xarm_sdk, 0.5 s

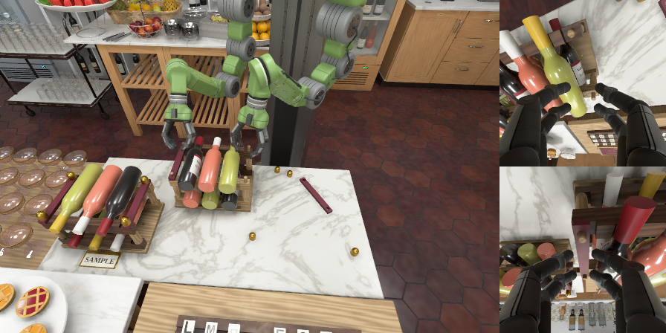R 557 -165 191, 49 22 -84, -42 91 0, 26, tips 18 -21 147, 18 21 146, -18 18 146, -18 -18 146. L 490 81 238, 28 -6 -96, -11 99 -9, 36, tips 18 26 146, 18 -26 146, -18 -26 147, -18 27 147. Base. Camera 1026 397 809, -60 -34 -73, -50 87 0
right.set_servo_cartesian([556.9, -165.1, 190.7, -180.0, 32.8, -155.5])
right.set_gripper_position(177)
right.move_thumb(18.0, -21.1, 146.5)
right.move_index(18.4, 21.2, 146.4)
right.move_middle(-18.4, 18.1, 145.9)
right.move_ring(-18.4, -18.0, 145.8)
left.set_servo_cartesian([489.6, 81.2, 238.4, -174.7, 15.6, -172.3])
left.set_gripper_position(241)
left.move_thumb(18.5, 25.6, 146.4)
left.move_index(18.4, -26.2, 146.5)
left.move_middle(-18.4, -26.2, 146.6)
left.move_ring(-18.4, 26.6, 146.8)
base.move(0.0, 0.0, 0.0)

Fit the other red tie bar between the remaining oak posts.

right.set_servo_cartesian([555.8, -164.4, 208.6, -180.0, 32.7, -155.4])
right.set_gripper_position(179)
right.move_thumb(18.0, -21.4, 146.8)
right.move_index(18.4, 21.2, 146.7)
right.move_middle(-18.4, 21.6, 146.6)
right.move_ring(-18.4, -20.6, 146.8)
left.set_servo_cartesian([436.7, 159.3, 171.4, -178.5, 22.3, -154.7])
left.set_gripper_position(221)
left.move_thumb(18.5, 24.2, 146.2)
left.move_index(18.4, -24.7, 146.4)
left.move_middle(-18.4, -24.3, 146.5)
left.move_ring(-18.4, 24.6, 146.7)
